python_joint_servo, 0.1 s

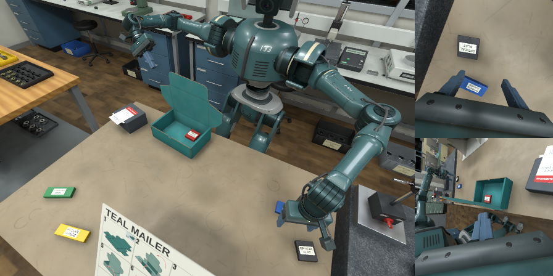R joints 114 94 -102 105 -42 80 -10, 374 -344 278, 16 76 -63, 44 -63 -64, 0. L joints 90 61 -101 70 -86 82 41, 508 466 92, -3 0 -100, 54 -84 -2, 82. Torso joints 436. Base. Camera 860 387 719, -53 -43 -74, -65 76 3
right.servo_j([1.987, 1.643, -1.772, 1.835, -0.739, 1.405, -0.168])
right.gripper.move(0.000)
left.servo_j([1.578, 1.062, -1.756, 1.217, -1.501, 1.433, 0.722])
left.gripper.move(0.082)
torso.move(0.436)
base.move(0.000, 0.000, 0.000)

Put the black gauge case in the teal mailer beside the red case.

right.servo_j([1.987, 1.642, -1.772, 1.834, -0.739, 1.405, -0.168])
left.servo_j([1.544, 1.020, -1.739, 0.973, -1.487, 1.425, 0.573])
